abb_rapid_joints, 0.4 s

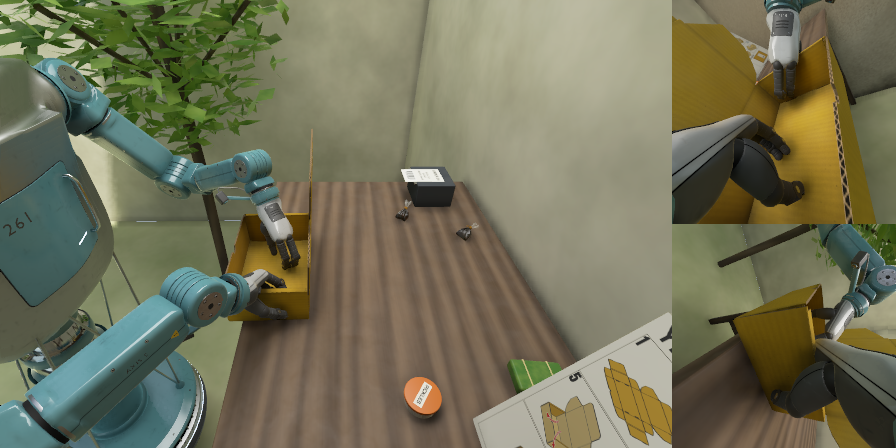R joints 60 32 -68 98 55 -43 -46, 558 -45 29, 58 4 -82, -5 100 0, 5, tips 15 39 122, 21 58 125, 4 60 124. L joints 37 18 -24 100 41 -80 -19, 528 118 17, 1 0 -100, -65 76 -1, 43, tips 14 -18 124, 21 -75 125, 4 -77 125. Torso joints 244. Base. Camera 662 -465 562, 0 80 -60, 100 1 1
T_ROB_R: MoveAbsJ [60.4,32.4,-67.7,98.1,54.6,-43.4,-45.9], vmax, fine, tool0;
T_ROB_R: g_MoveTo 5.2;
T_ROB_R: Set_thumb [15.5,39.1,122.4];
T_ROB_R: Set_index [21.2,58.4,124.8];
T_ROB_R: Set_middle [4.2,60.2,124.2];
T_ROB_L: MoveAbsJ [36.5,18.0,-24.1,99.9,41.2,-80.2,-19.0], vmax, fine, tool0;
T_ROB_L: g_MoveTo 42.7;
T_ROB_L: Set_thumb [14.1,-18.0,123.6];
T_ROB_L: Set_index [20.6,-74.7,125.1];
T_ROB_L: Set_middle [4.0,-76.8,124.8];
Set_torso [244.4];
Set_base [0.0,0.0,0.0];

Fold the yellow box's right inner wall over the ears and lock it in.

T_ROB_R: MoveAbsJ [57.1,32.8,-67.4,99.6,45.8,-39.6,-44.4], vmax, fine, tool0;
T_ROB_R: g_MoveTo 0.0;
T_ROB_R: Set_thumb [16.5,47.1,120.4];
T_ROB_R: Set_index [20.4,53.5,123.1];
T_ROB_R: Set_middle [4.4,59.6,123.6];
T_ROB_L: MoveAbsJ [35.9,18.0,-24.3,99.0,41.0,-79.5,-19.6], vmax, fine, tool0;
T_ROB_L: g_MoveTo 44.5;
T_ROB_L: Set_thumb [15.4,-17.2,124.7];
T_ROB_L: Set_index [21.3,-75.9,125.0];
T_ROB_L: Set_middle [4.0,-76.8,125.0];
Set_torso [243.4];
Set_base [-0.1,0.0,0.0];
